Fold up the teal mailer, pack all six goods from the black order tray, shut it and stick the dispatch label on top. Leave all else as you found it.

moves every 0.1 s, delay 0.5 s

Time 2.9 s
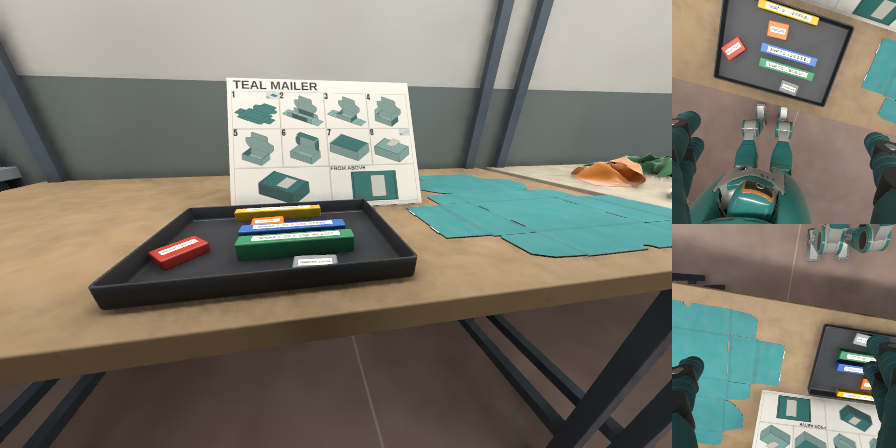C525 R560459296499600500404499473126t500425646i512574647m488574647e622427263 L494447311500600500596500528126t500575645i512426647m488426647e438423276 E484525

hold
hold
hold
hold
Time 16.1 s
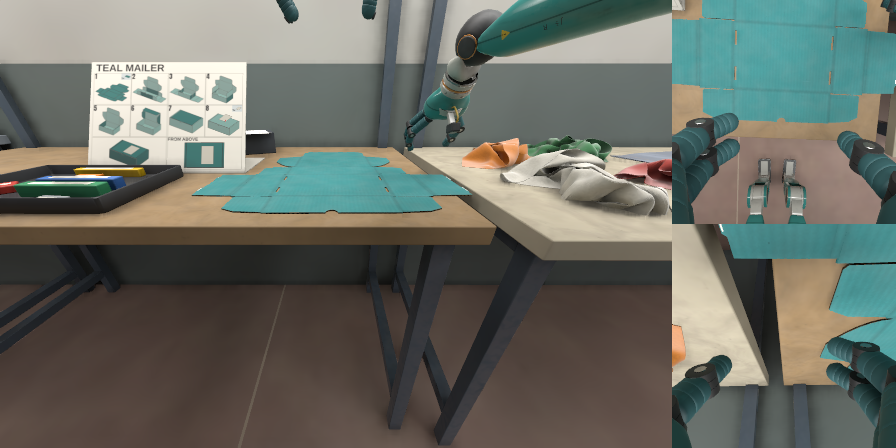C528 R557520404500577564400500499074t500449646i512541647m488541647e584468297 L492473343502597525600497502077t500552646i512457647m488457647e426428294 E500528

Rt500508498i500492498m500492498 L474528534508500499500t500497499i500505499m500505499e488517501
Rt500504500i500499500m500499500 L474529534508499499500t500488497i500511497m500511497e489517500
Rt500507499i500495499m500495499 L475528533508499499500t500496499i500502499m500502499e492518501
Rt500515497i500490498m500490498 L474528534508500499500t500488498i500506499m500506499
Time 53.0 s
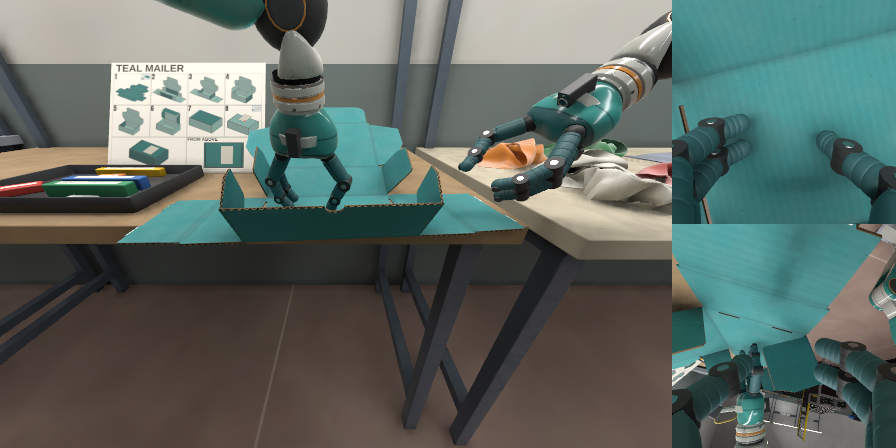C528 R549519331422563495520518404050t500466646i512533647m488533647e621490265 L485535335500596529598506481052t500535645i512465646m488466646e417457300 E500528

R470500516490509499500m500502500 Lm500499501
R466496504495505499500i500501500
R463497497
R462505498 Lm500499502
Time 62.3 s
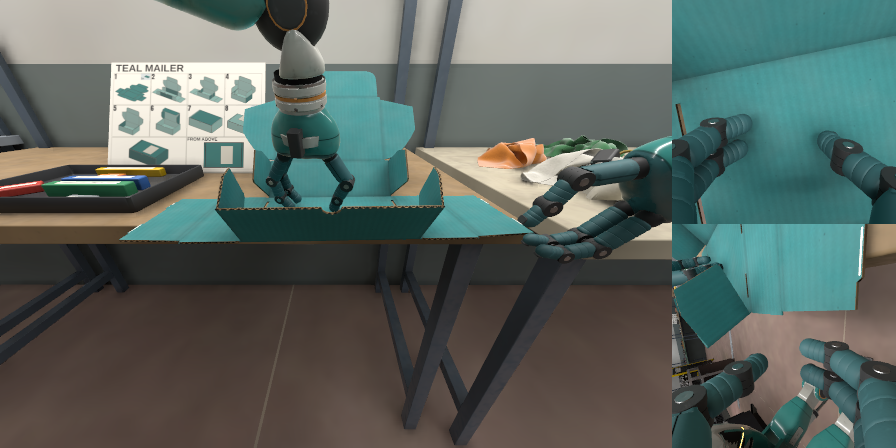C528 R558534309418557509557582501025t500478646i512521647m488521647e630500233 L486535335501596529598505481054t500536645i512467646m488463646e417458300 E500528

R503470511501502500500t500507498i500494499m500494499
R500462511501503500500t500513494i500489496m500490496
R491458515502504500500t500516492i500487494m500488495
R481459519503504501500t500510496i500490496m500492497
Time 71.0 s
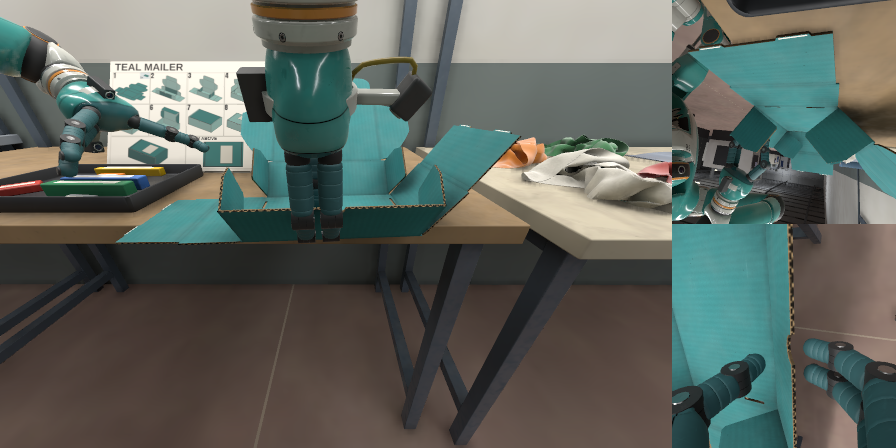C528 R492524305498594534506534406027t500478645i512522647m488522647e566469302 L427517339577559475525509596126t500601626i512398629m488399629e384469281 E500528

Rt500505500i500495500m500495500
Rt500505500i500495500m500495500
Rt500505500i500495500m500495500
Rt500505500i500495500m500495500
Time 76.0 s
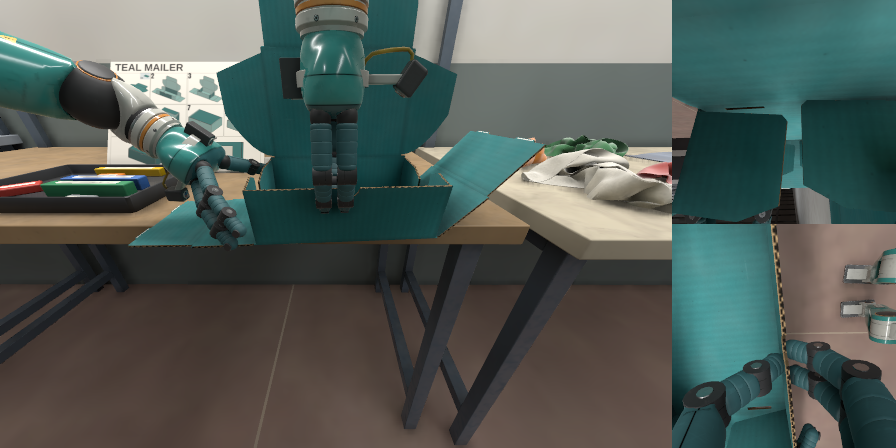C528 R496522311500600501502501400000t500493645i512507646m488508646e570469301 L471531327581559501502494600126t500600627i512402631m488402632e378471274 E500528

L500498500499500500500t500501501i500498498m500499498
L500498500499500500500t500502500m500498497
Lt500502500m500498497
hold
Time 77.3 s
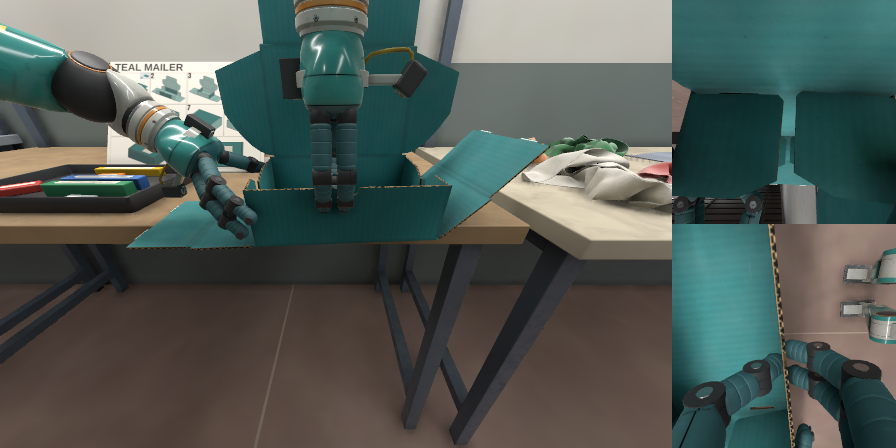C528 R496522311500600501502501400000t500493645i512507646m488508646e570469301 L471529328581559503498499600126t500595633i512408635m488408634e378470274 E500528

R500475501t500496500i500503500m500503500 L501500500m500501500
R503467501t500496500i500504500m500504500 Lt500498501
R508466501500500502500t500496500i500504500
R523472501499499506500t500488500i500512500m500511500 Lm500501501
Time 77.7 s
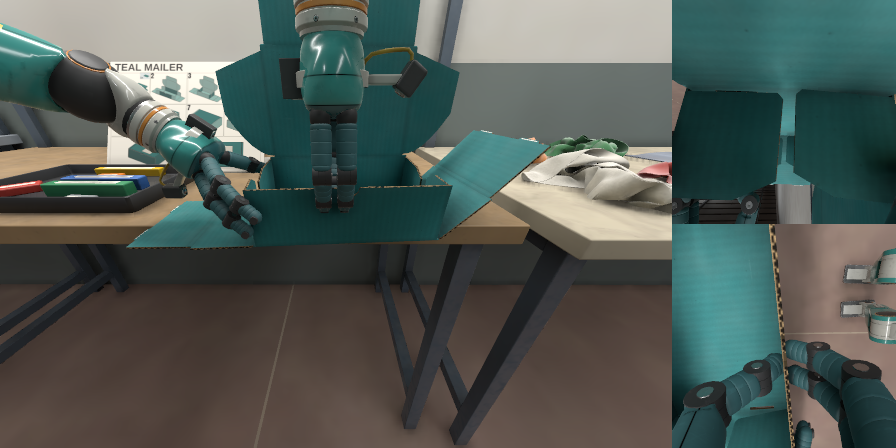C528 R496522311500600501502501400000t500493645i512507646m488508646e570469301 L472529328581559505494499600126t500594633i512408635m488407635e378469274 E500528

R539479502498498510500t500495500i500504500m500503500
R548483504498498512500t500490501i500509500m500509500
R550484505499496513500t500496500i500503500m500503500 Lm500502501
R550486507501492514500t500496500i500504500m500504500 L500500500500499500500
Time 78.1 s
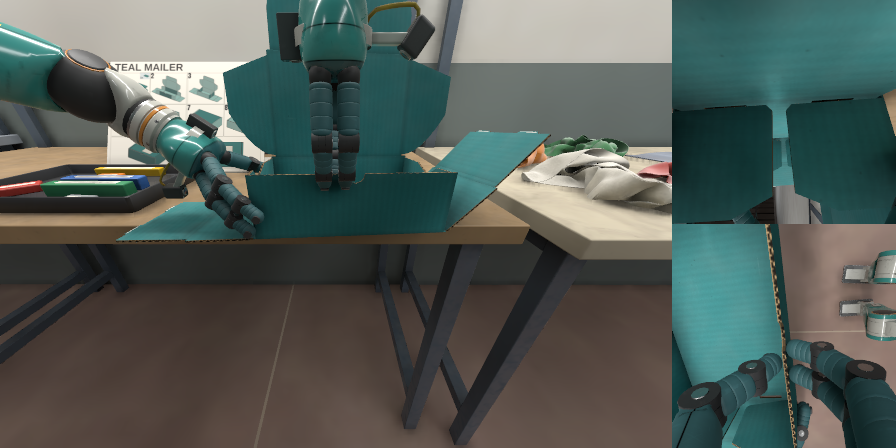C528 R497513311500600502502502400005t500489645i512511647m488512647e571464301 L472529328581558506494499600126t500593634i512408635m488407634e378469274 E500528

R548488510504488515500t500501500i500499500m500499500 Lm500503501
R545491514506484514500t500501500i500499500m500499500
R541494516508481513500t500503500i500497500m500497500 Lm500502501
R538495517509479513500t500505499i500495499m500496499 Lt500499500
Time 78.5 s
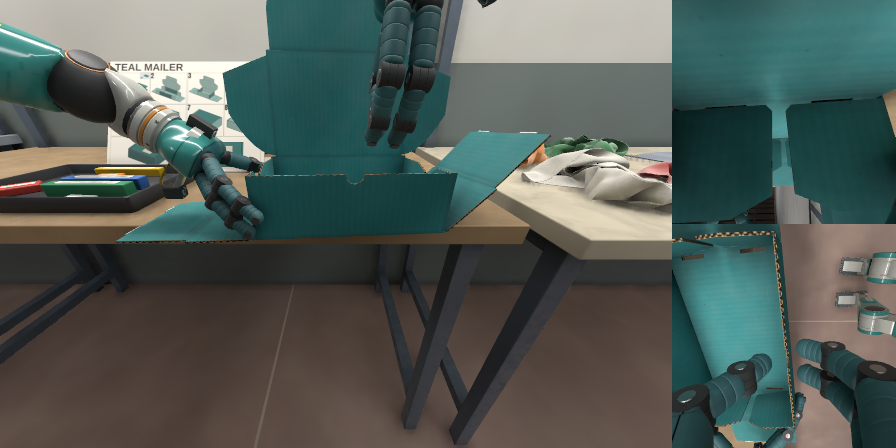C528 R511502312486599500504501400020t500481645i512518647m488518647e590462295 L472529328581559506494499600126t500592634i512408635m488407634e377469274 E500528

R538495517510479514500t500503500i500497500m500497500 Lm500501501
R538495517510479514500t500504499i500496499m500496499
R537496517511480513500t500510496i500492497m500492497
R533497518513481512500t500502500i500498500m500499500 Lt500500501
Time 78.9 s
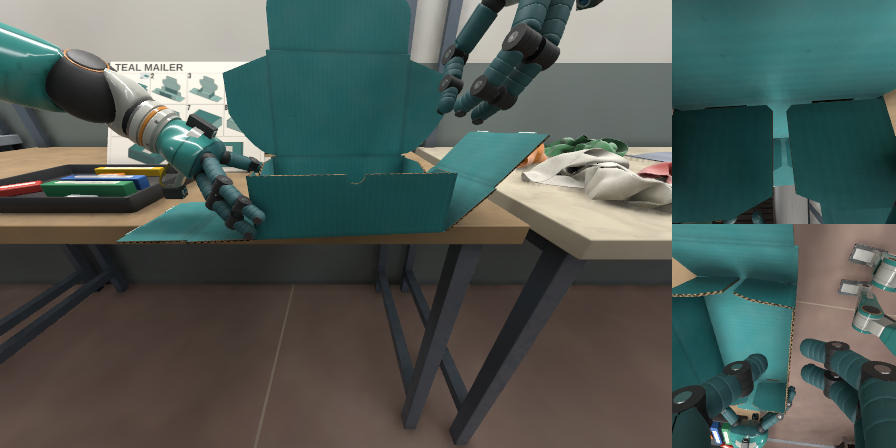C528 R532497317464593502520509402025t500478645i512521647m488521647e614463279 L472529328581559507493499600126t500593634i512408635m488409635e377469274 E500528

R528498518516482510500t500507498i500494499m500495499
R520500517519485507500t500498502i500501501m500502501
R513502516522488506500t500496502i500503501m500502501
R509503515524490505500
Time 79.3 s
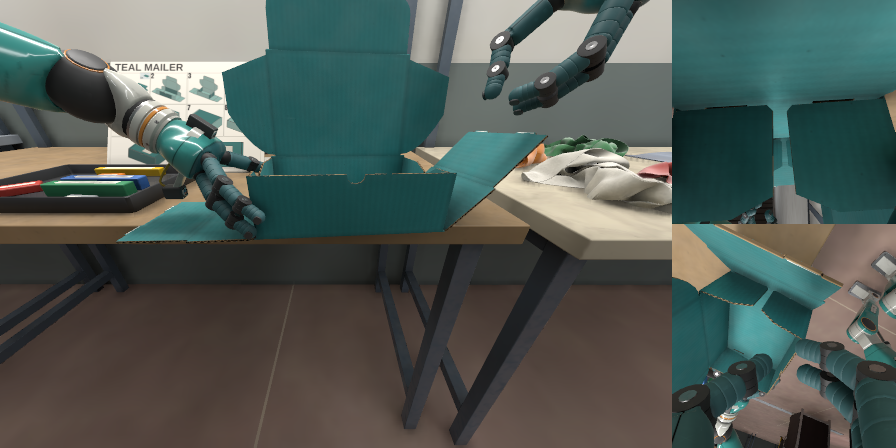C528 R548494325445584501544530415018t500482645i512517646m488517646e624466267 L472529328581559507493499600126t500593633i512408635m488408634e377469274 E500528

R507504515525491504500i500503501
R506504515525492504500e505510489
R505504515524492504500 Lt500498501
R504506514524493504500
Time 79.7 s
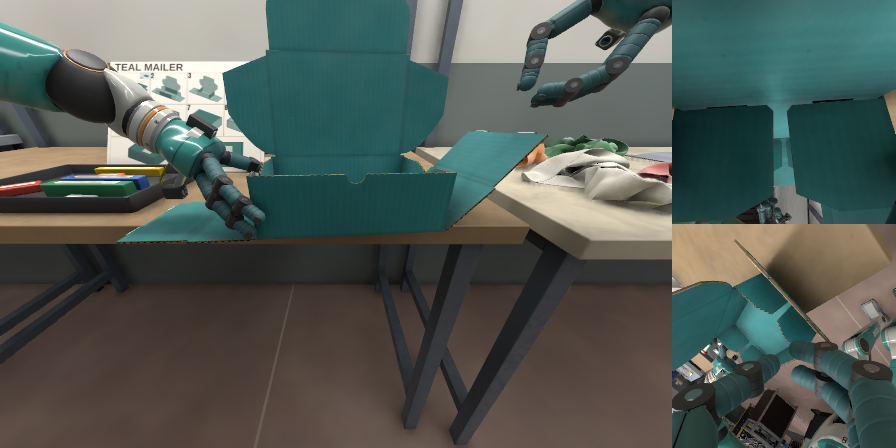C528 R561493333432573506558559443007t500488644i512512645m488513645e626471262 L472529328581559507493499600126t500594633i512408635m488408635e377469274 E500528

R502510513522493504500
R498516508514496502500
R495518503505499501500
R495512500501499500500
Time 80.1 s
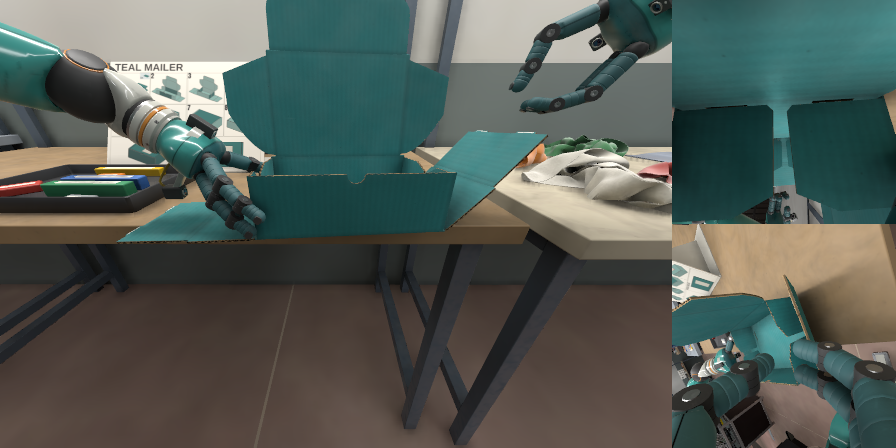C528 R565494341425563522558578477015t500483645i512515646m488516646e628476258 L472529328581559507493499600126t500594633i512408635m488408635e377469274 E500528

hold
R500501499500500500500
hold
R500500500
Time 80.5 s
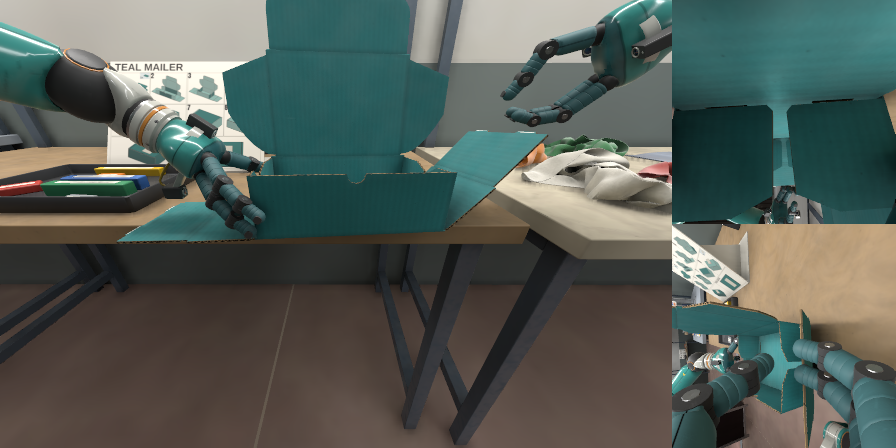C528 R565498345421553531556583502015t500483645i512515646m488516646e628483256 L472529328581559507493499600126t500593633i512408635m488408635e377469274 E500528

hold
L500501500502502500500
L500502499504503501500
L500503499505503501500
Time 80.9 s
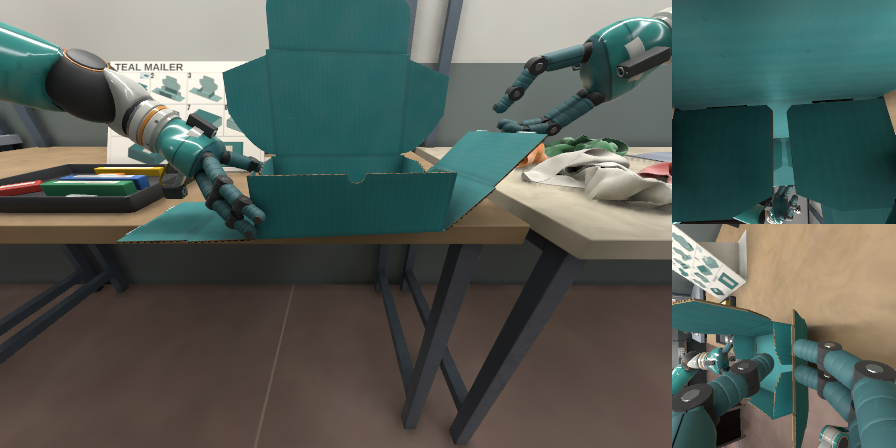C528 R564501345421552531556583503015t500483645i512515646m488516646e627485256 L472529328581559507493499600126t500593634i512408635m488408635e377469274 E500528

L500503499506503500500
L500503499505504500500
L500502499503503500500
hold
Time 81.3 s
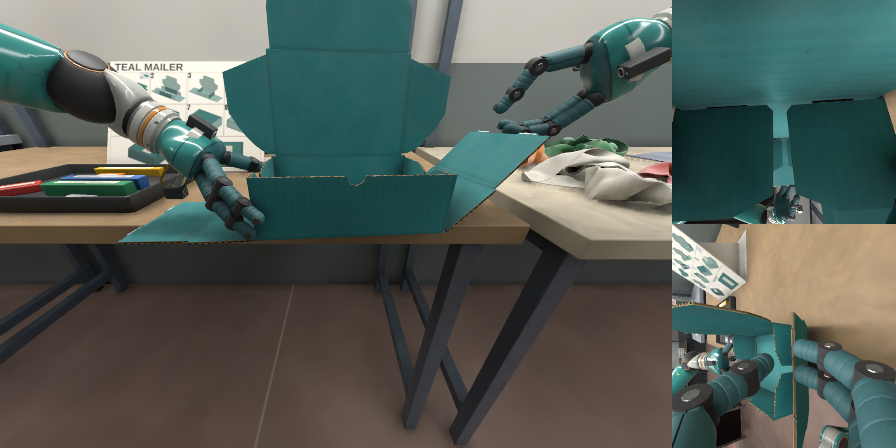C528 R564501345421552531556583503015t500483645i512515646m488516646e627485256 L472529328581559506495497600126t500593633i512408635m488408635e377469274 E500528

L501501500501500500500t500499501
hold
L500500500
hold
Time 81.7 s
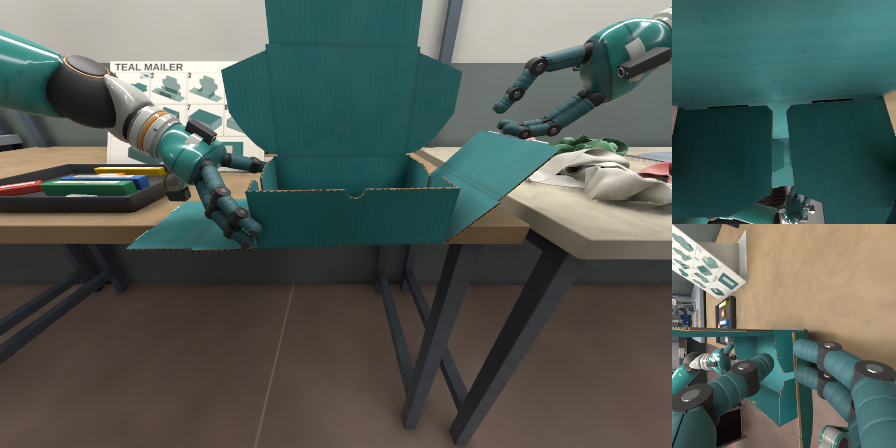C528 R564501345421552531556583503015t500483645i512515646m488516646e627485256 L472531328581559507499489599126t500593634i512408635m488408635e377471274 E500528

hold
R495507498
R489515495
R484517493
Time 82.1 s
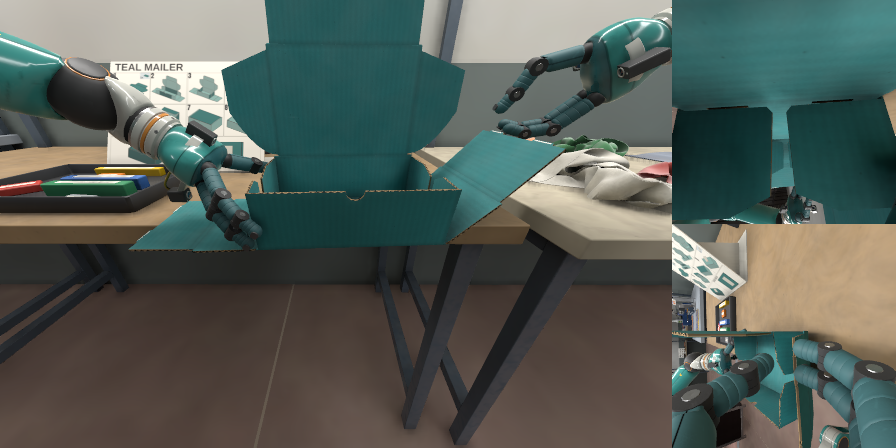C528 R564501345421552531556583503015t500483645i512515646m488516646e627485256 L473531328581558507500488599126t500593634i512408635m488408635e377471274 E500528

R480513494501501501500
R472500496501501502500
R465487497500501503500
R457483497500501504500
R454487497500501506500
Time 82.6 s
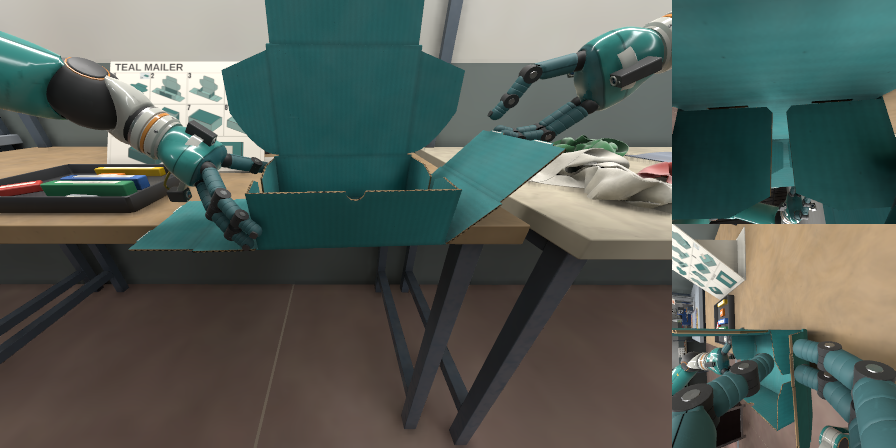C528 R562504344421552531556583503015t500483645i512515646m488516646e627486255 L473531328581558507500488599126t500593634i512408635m488408635e377471274 E500528

R452495497500500507500
R452503497500500508500m500498500
R463511498500500508500m500498500 Lt500498501
R476519498499499507500t500515495i500496499m500491499 Lm500504503
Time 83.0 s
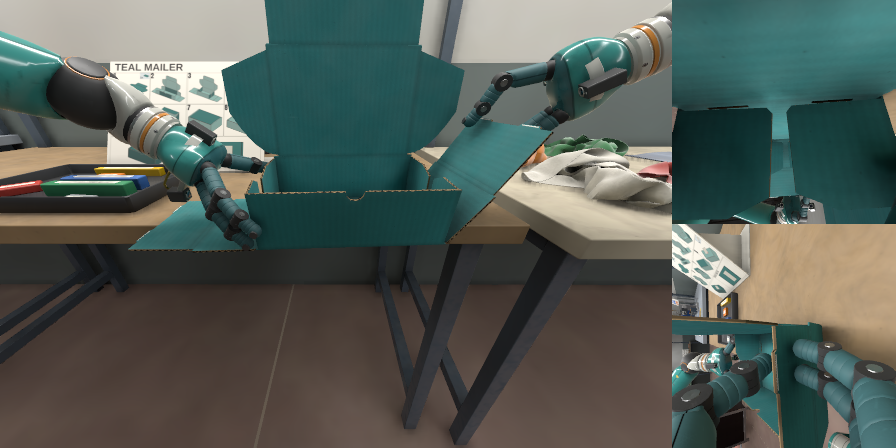C528 R550505342420550532554584503015t500483645i512515646m488516646e626488256 L472531328581558507500488599126t500593634i512408635m488408634e377471274 E500528

R500518502t500512496i500495498m500494498 Lt500496502m500505503
R519516504t500508497i500495498m500496499 Lt500497502m500503502
R526515505t500497502i500503501m500503503 Lt500495504i500503502m500505504
R525514504500500498500t500495502m500506504 Lt500492505i500506504m500508505
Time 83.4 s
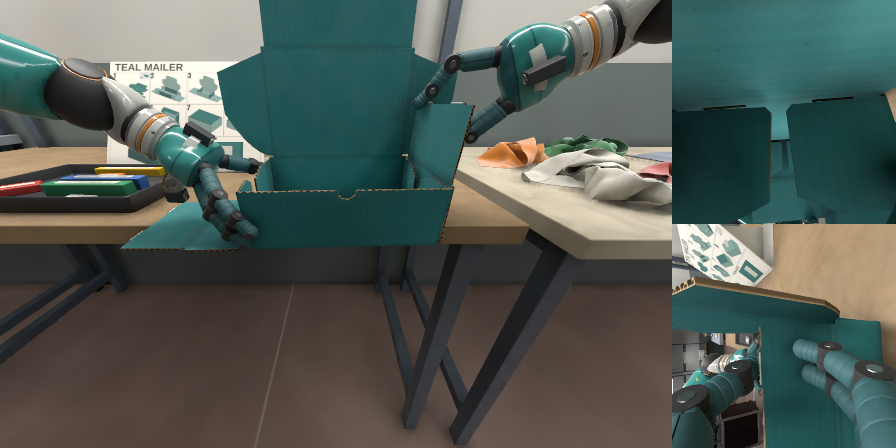C528 R528501341415542533545589503029t500473648i512515646m488523647e620494263 L471531328581558508499489599126t500595632i512408635m488406634e377471273 E500528

R517517504500500496500m500508505 Lt500490506i500508504m500509505
R507520503500500495500m500507503 Lt500495503i500504502m500506503
R501515501500500496500t500499500 Li500504502
Rm500500499 Lt500499501i500503501m500501501
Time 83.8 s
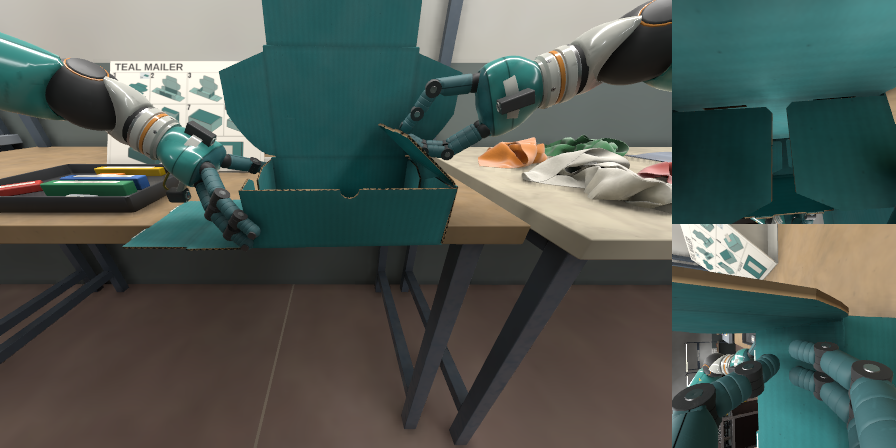C528 R530509342413538532541591502004t500489643i512511645m488510643e619499260 L472531328581558507499489599126t500593633i512408635m488407634e377471273 E500528

Rm500498499 Lt500500501
Li500502501m500500501
R499501500500500499500t500498500i500503500m500501499 Lt500500501i500501501m500500499
R496502499501501494500 Lt500499500
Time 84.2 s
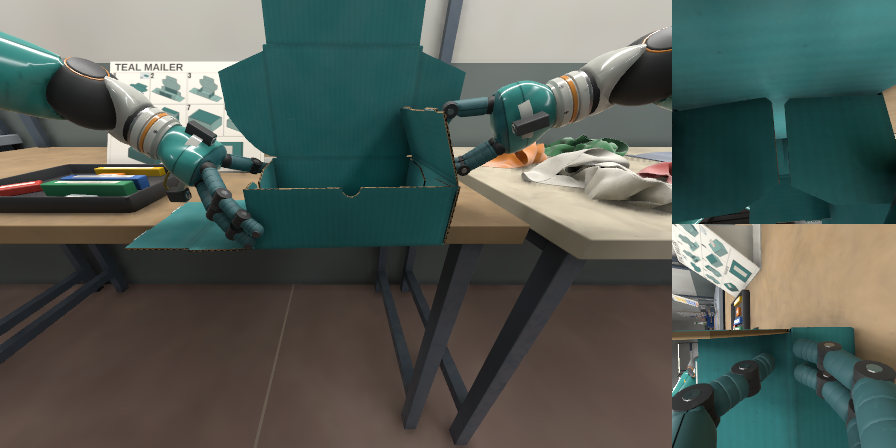C528 R535515344415542532545589503015t500484645i512515647m488517648e620499259 L472531328581558507499488599126t500589636i512411637m488411636e377471274 E500528

R492502498502502488500t500498500m500502500 Lt500499500i500501501
R490501498503503481500 Lm500499500
R491501499504503476500m500501500 Li500501500
R493502500505503474500t500498501
R494503501506503473500 Lm500501501
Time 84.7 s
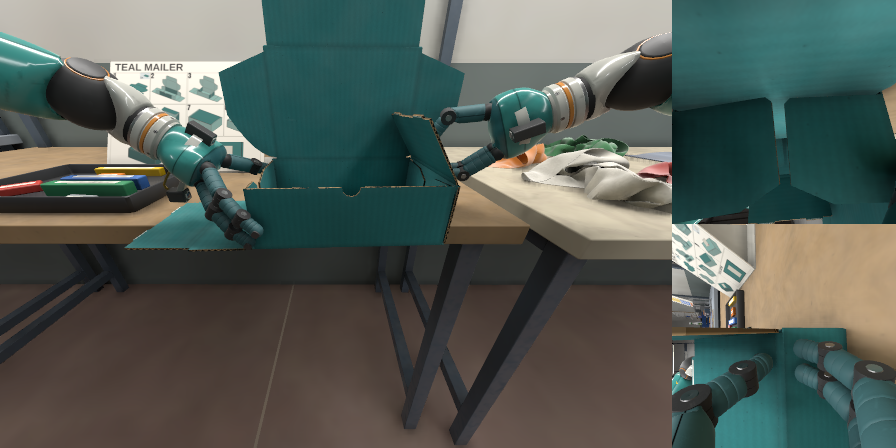C528 R535517344416544533547588503018t500481645i512517647m488517647e620498260 L472531328581558507499489599126t500592635i512410636m488410636e377471274 E500528

R494504502506503473500 Li500501501
R494505502506503473500
R495507501507503473500t500501500
R495510501508503474500t500501500i500499500m500499500
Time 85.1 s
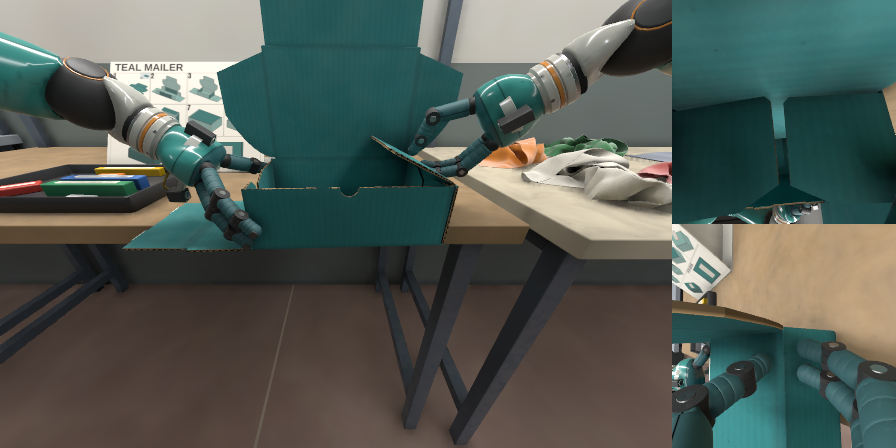C528 R532517343431561538568574504020t500481645i512518647m488518647e621489265 L472531328581558507499488599126t500592634i512409636m488408635e377471273 E500528

R496515501510503477500t500504499i500497499m500497499
R498520501512503480500t500506499i500495499m500496499
R501523500512502485500
R501524499511501491500t500505499
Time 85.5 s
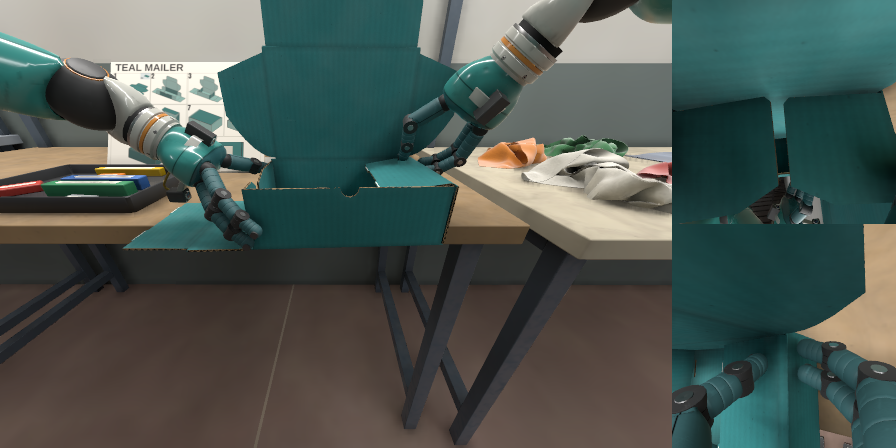C528 R530518344464580548592538507023t500478646i512519647m488518646e612482278 L472531328581558507499488599126t500592634i512409635m488408635e377471274 E500528

R501519499507501496500t500505499i500495499m500495499 Lm500502501
R501509500504500499500t500505498i500494498m500495498
R501504500502500500500t500506498i500493498m500494499
R501504499501500500500t500506498i500493498m500494499
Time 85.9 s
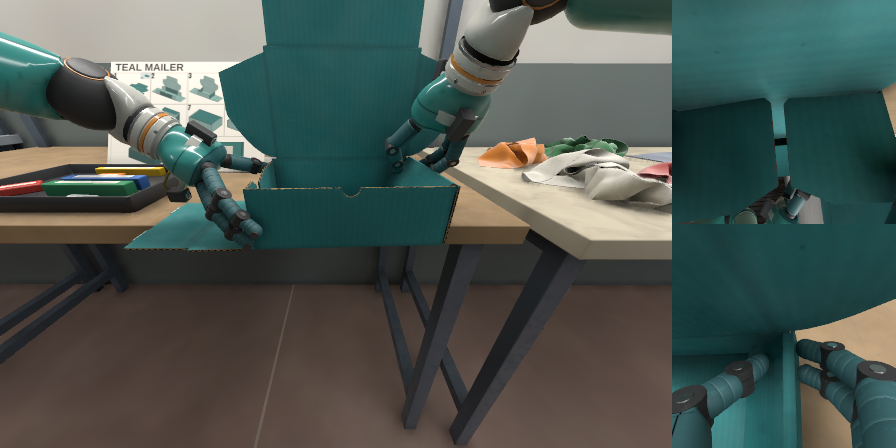C528 R529524344491578562600506506019t500481645i512517646m488517646e604485284 L473531328581558507499488599126t500592634i512409636m488409635e377471274 E500528

R500504499501500500500t500506498i500493498m500495499
R499503499501500500500t500506498i500493498m500494498
Rt500506498i500492498m500493498
R499501499t500506498i500491497m500492497
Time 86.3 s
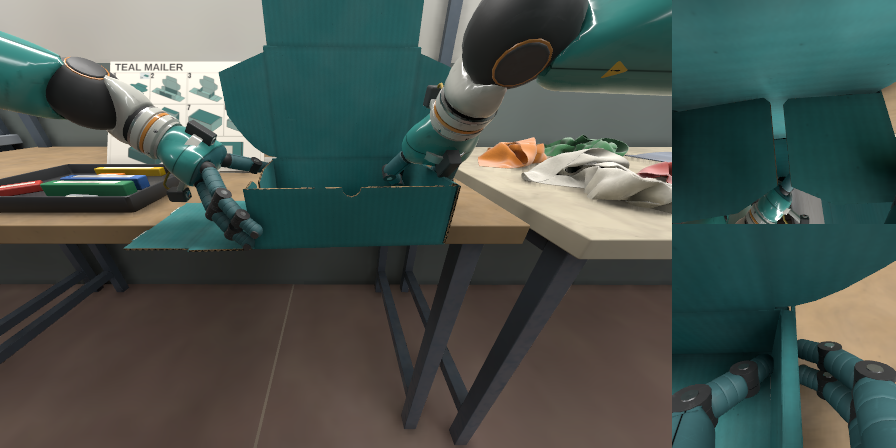C528 R529529345496572569600500506013t500484644i512515646m488515646e603489283 L472531328581558507500488599126t500592634i512409636m488409635e377471274 E500528

R499500499t500506498i500490497m500492497
R498499500t500508497i500490496m500491497
R498498500t500509497i500489496
R498497500t500510496m500490496
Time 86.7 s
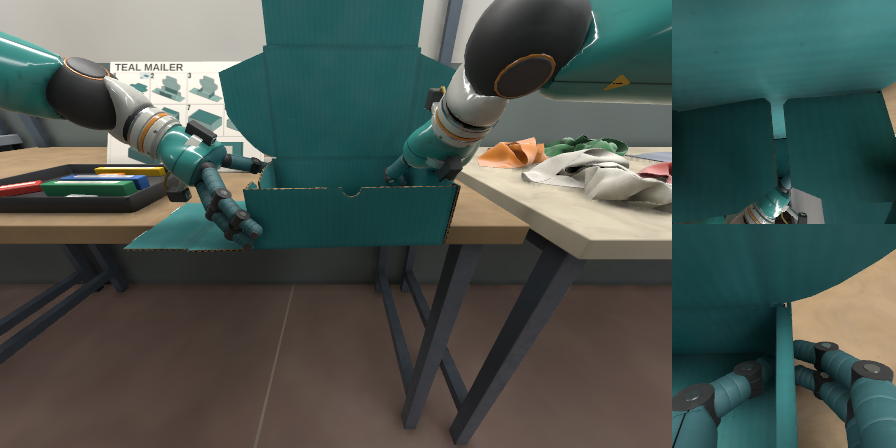C528 R530530345497571571600500505006t500489643i512512645m488512645e604490282 L472531328581558507500488599126t500592634i512409636m488409635e377471274 E500528

R499496500t500511496i500488495m500489496
R499496500t500512495i500486495m500488496
R499496500i500486494m500487495
R499496500t500513494i500485494
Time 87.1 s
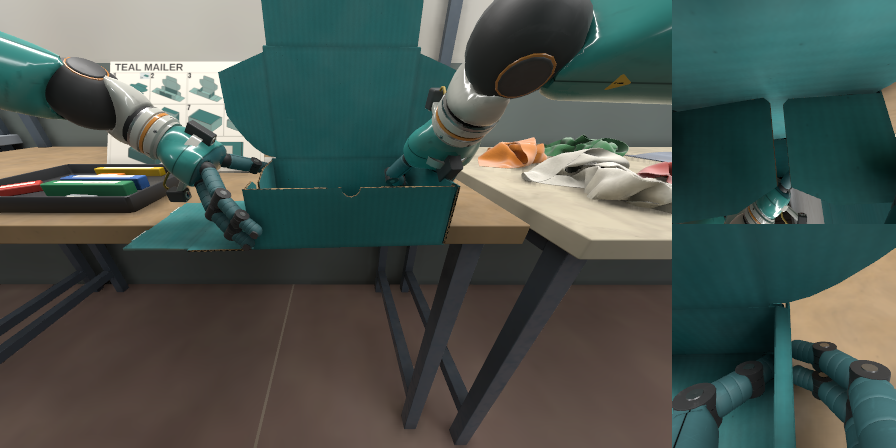C528 R530530344497571571600500505005t500489643i512511645m488511645e604490282 L472531328581558507500488599126t500592634i512409636m488409635e377471273 E500528

Rt500514493i500485493m500486494
R499497500
R499497500t500516492i500484493m500485493
R499497500
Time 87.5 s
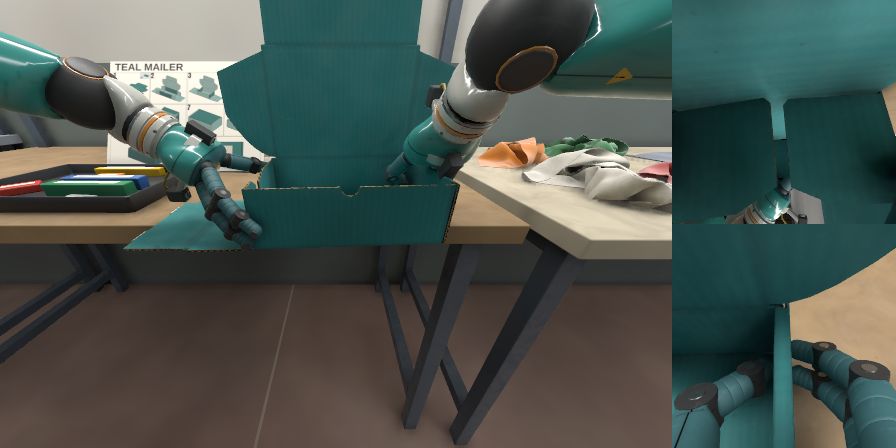C528 R530529344497571570600500505004t500489644i512511646m488511646e604489282 L472531328581558507500488599126t500592634i512409636m488409635e377471273 E500528

Rt500517491i500483492m500484492
R498498500
Rt500519490i500482491m500483492
hold
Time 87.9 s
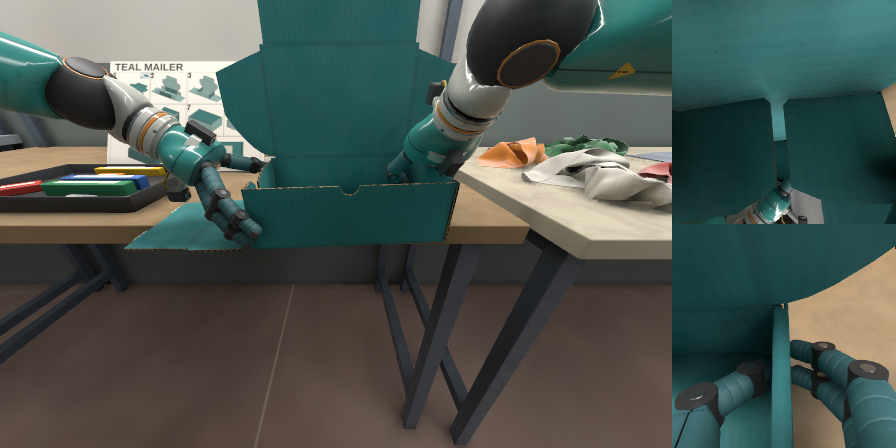C528 R530528344497571570600500505004t500489644i512510646m488510646e604489283 L472531328581558508499488599126t500592634i512409636m488409635e377471273 E500528

Rt500520489i500481491m500482491
R499502500501500501500t500516492i500484493m500485493
R499506499502499501500t500511495i500488495m500489495
R499509499503499500500t500508497i500491497m500492497
R499509500t500505498i500492497m500494498
R499511499502500501500t500504498i500493497m500495498
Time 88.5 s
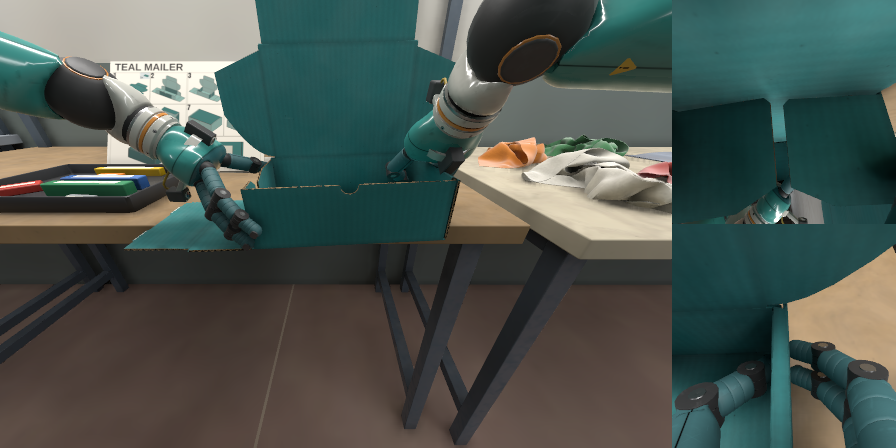C528 R530528344497571570600500505003t500490644i512510646m488510646e604488283 L472531328581558508499488599126t500592634i512409636m488409635e377471273 E500528

R499514499502500501500t500503499i500494497m500495498e500506497
R499515499i500495499m500496499
Ri500496499
Rt500503499m500497499
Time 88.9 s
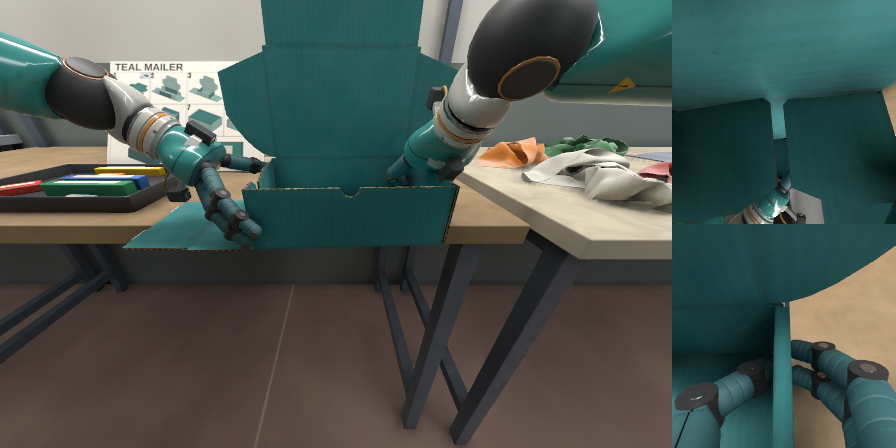C528 R530530344496568573600499506004t500489644i512511646m488510646e604491282 L472531328581558507500488599126t500592634i512409636m488409635e377471273 E500528

Rt500502499
Ri500496499m500497499
Rt500501500i500498500m500498500
Rt500499500i500501500m500501500
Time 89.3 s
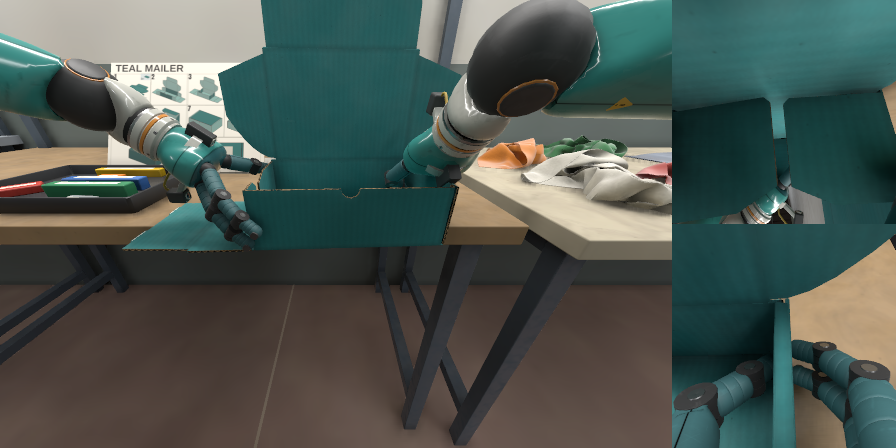C528 R530531345496567574600500505005t500489644i512511646m488511646e604491282 L472531328581558507499488599126t500592634i512409636m488409635e377471274 E500528

Rt500498500i500502500m500502500
Rt500497500i500503500m500503500
Rt500496500i500503500m500503500
Rt500493501i500506500m500506500
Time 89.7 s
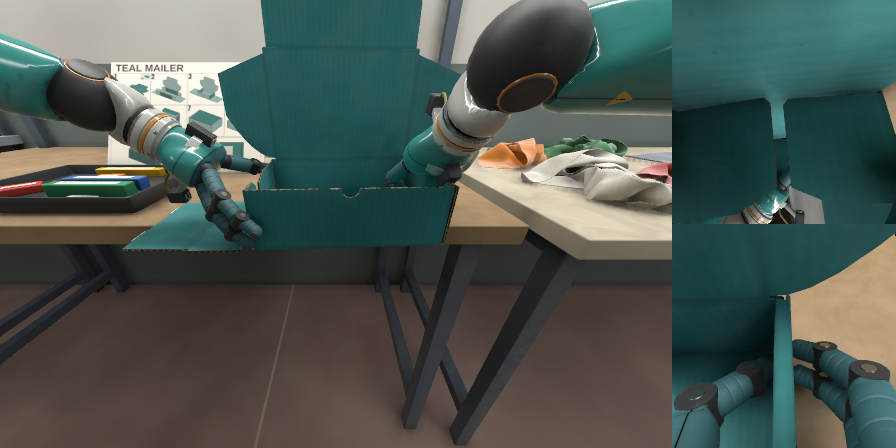C528 R530531344495569572600501506006t500489644i512512646m488512646e604490282 L472531328581558507499488599126t500592634i512409636m488409635e377471274 E500528

Rt500494501
Rt500495501
hold
hold
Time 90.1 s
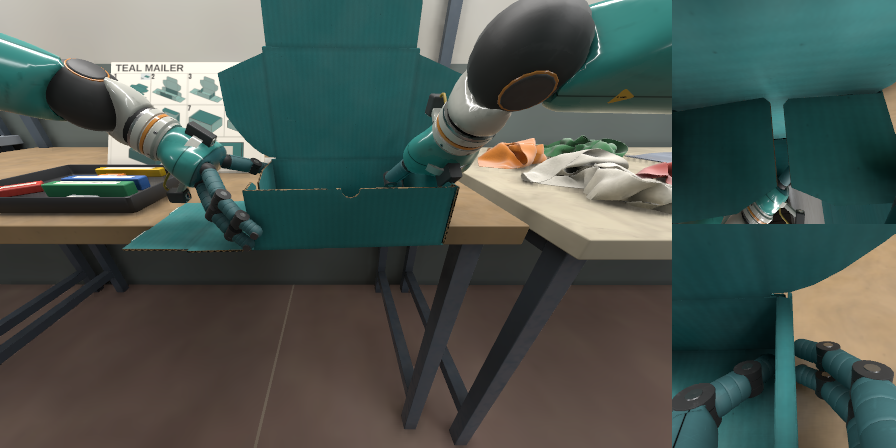C528 R529532344494570572600501507012t500486644i512515647m488515646e604490282 L472531328581558507499488599126t500592634i512409636m488409635e377471274 E500528

R500503500503501499500t500499500
R500493499500502499500
R500482497498502498500
R500473491494501498500 Lt500499501m500501501
R501466485488501499500
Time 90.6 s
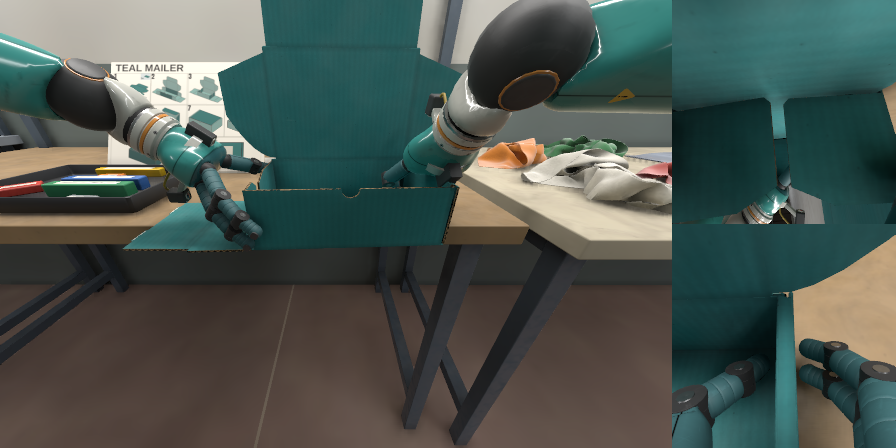C528 R529532344494570572600501507023t500480645i512520647m488520646e605490282 L472531328581558508499488599126t500592634i512409636m488409635e377471274 E500528

R501462481483501499500t500497500i500502500m500503500
R489469482480497497500t500493500i500506500m500507500
R474481486479492494500t500497500i500502500m500503500
R463497493482489493500t500491500i500509500m500509500
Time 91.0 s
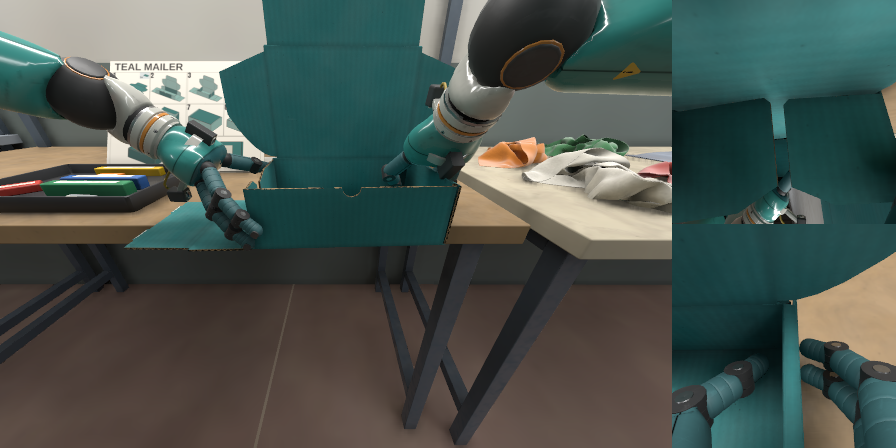C528 R529528343496572569600500506024t500479645i512521647m488520646e604488283 L473531328581558507500488599126t500592634i512409636m488409635e377471273 E500528

R459510498485488494500t500489500i500511500m500511500
R470527499490491496500
R485540500495495498500
R496541500
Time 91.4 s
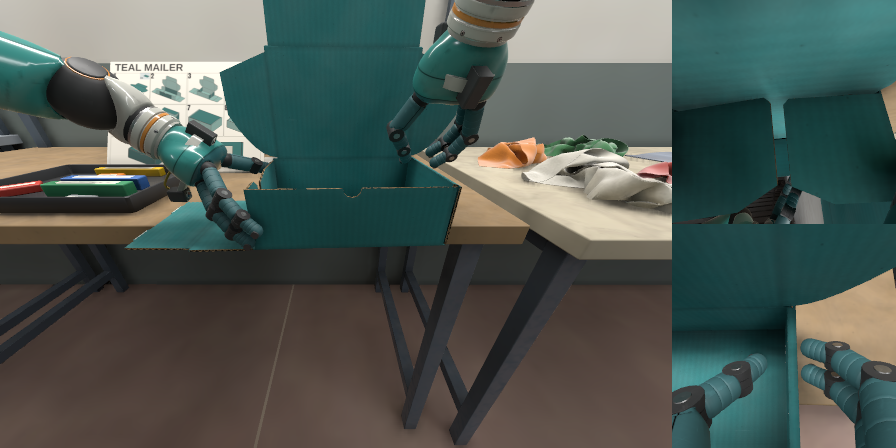C528 R526513334497588547600499509031t500475645i512523647m488524647e596476291 L473531328581558507500488599126t500592635i512410636m488409635e377471274 E500528

R499534500
R500527499
R500522499
R500514500
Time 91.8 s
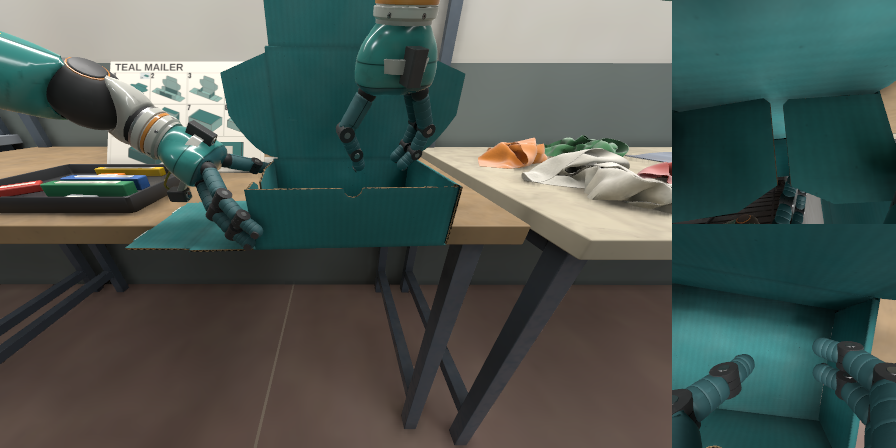C528 R512520332499596528597494525052t500465645i512533647m488534647e583479296 L473531328581558507500488599126t500592635i512410636m488409636e377471274 E500528

R502512500t500498501
hold
R503512500499500498500t500496502
hold
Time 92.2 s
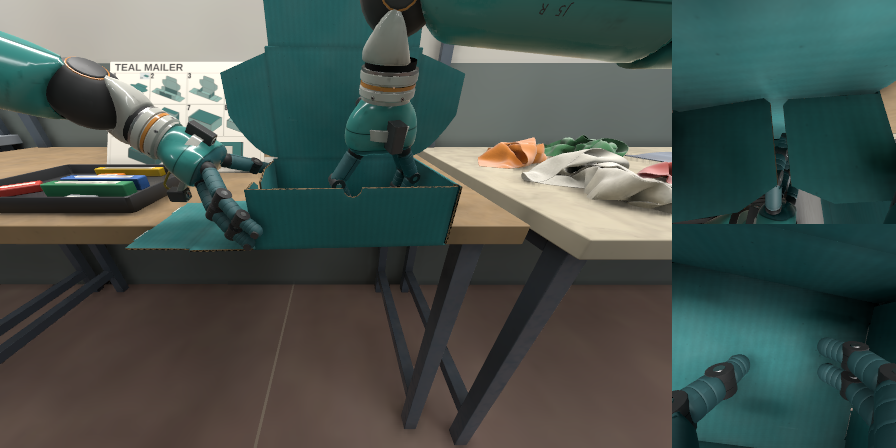C528 R511533332499596527596494526054t500464645i512535647m488535647e583484295 L473531328581558507500488599126t500592635i512410636m488409636e377471274 E500528

hold
Rt500495503 L495499500496499500500t500499500
Rm500500501 L488497499492497500500t500501500i500499500m500499500
Rt500494502 L479496499492497500500t500502498i500498498m500498498
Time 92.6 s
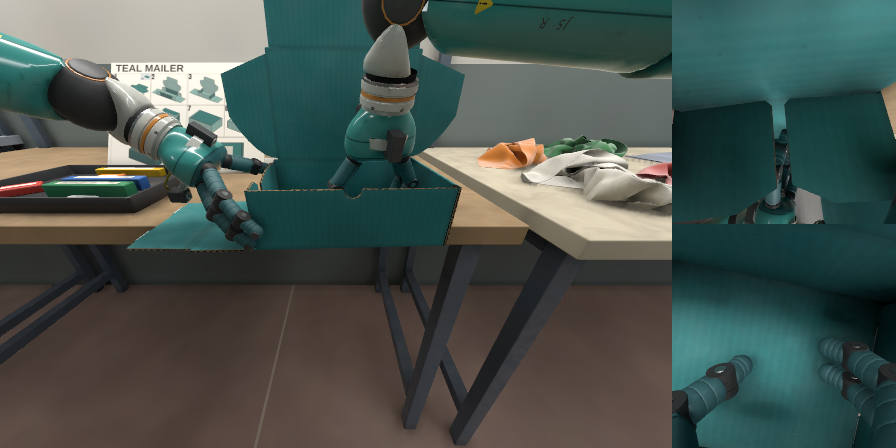C528 R510534332497596528596496526052t500466644i512535647m488536646e584485295 L473531328581558507500488599126t500592634i512410636m488409636e377471274 E500528

Rt500493502 L472495499494498500500t500503498i500497498m500497498
L472496499m500498498e490491488
Rt500493502 L477497499499499500500t500497502i500503502m500502501
Rt500492502 L480495499503503500500t500488509i500512508m500511508
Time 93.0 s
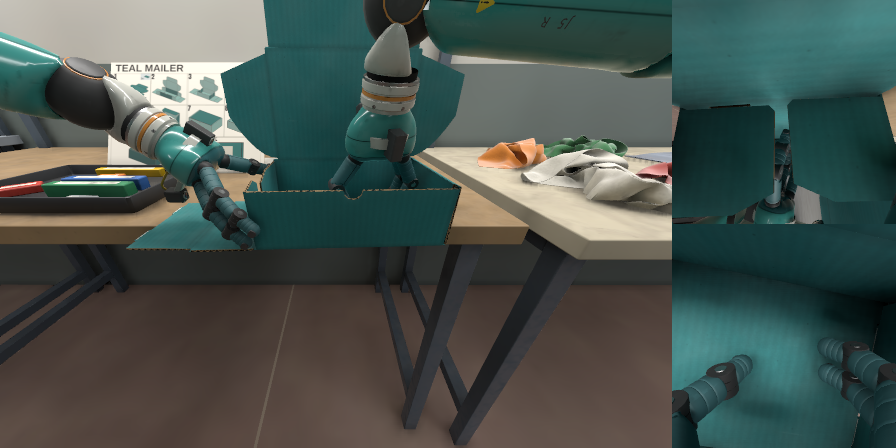C528 R510534332496596528596496526052t500466645i512535647m488536646e584485295 L470530327581559506498494600126t500592634i512410636m488409636e376470273 E500528

L478492498508507501500t500487509m500512508
L472487497514511501500t500488508i500512508m500513508
Rt500491502 L466483496518514502500t500487506i500511506m500513507
L464484496520515502500t500490504i500511504m500511505
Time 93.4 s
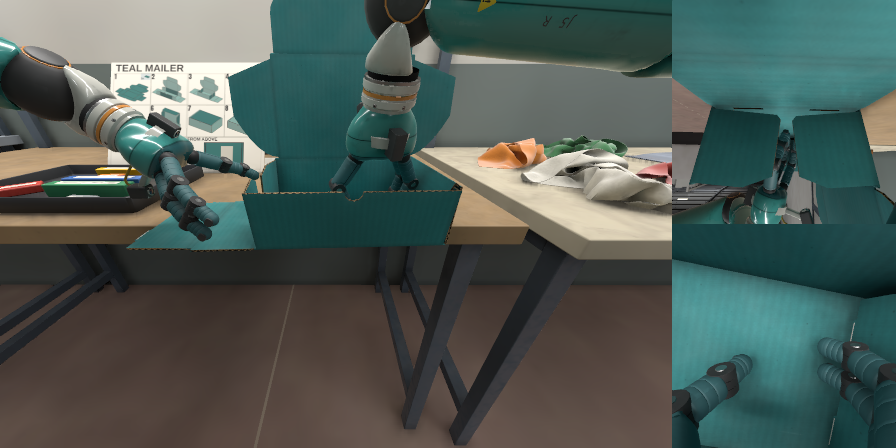C528 R510534333496596528596496526052t500465645i512535647m488535647e584485295 L460528326581559504495499600126t500594633i512408635m488407634e373468269 E500528

Rt500491501 L467487495520515502500t500492503i500511503m500510504
Rm500502500 L473492493521514502500t500496501i500511501m500510501
Rt500491501 L478497492521514501500t500496500i500513500m500513500
Rt500491501 L483503492521514501500t500495500i500512500m500512500
